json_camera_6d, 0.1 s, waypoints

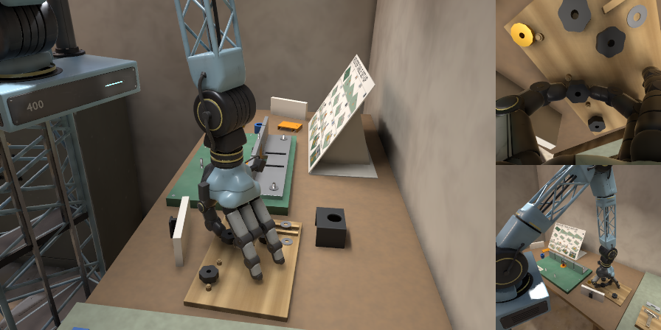R -37 152 797, 1 90 44, 70 31 -65, 31, tips 0 -29 157, 30 105 172, 0 25 160, -30 105 172. Base. Camera 518, -1 -90 -44
{"arm": {"position": [-0.037, 0.152, 0.797], "rotation": [0.715, -0.311, 0.626, 0.699, 0.308, -0.646], "gripper": 0.031, "thumb": [0.000, -0.029, 0.157], "index": [0.030, 0.105, 0.172], "middle": [0.000, 0.025, 0.160], "ring": [-0.030, 0.105, 0.172]}, "base": [0.000, 0.000, 0.000]}

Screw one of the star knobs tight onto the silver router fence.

{"arm": {"position": [-0.008, 0.113, 0.799], "rotation": [0.796, -0.271, 0.541, 0.605, 0.341, -0.719], "gripper": 0.016, "thumb": [0.000, -0.024, 0.156], "index": [0.030, 0.099, 0.175], "middle": [0.000, 0.019, 0.157], "ring": [-0.030, 0.099, 0.174]}, "base": [0.000, 0.000, 0.000]}
